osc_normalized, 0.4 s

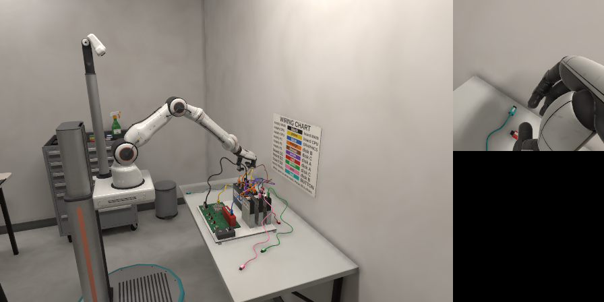R 829 171 127, 10 18 -98, 99 11 12, 15, tips 24 41 155, 24 92 157, 9 62 105, -14 57 94, -30 56 85. Base. Camera 69 -1474 814, 34 90 -29, 94 -35 -1

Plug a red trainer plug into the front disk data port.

[0.025, -0.046, -0.352, 0.275, 0.153, -0.153, 0.78, 0.000, 0.000, 0.000, 0.000, 0.000, 0.000, 0.000, 0.000, 0.000, 0.000, 0.000, 0.000, 0.000, 0.000, 0.000, 0.000, 0.000, 0.000]
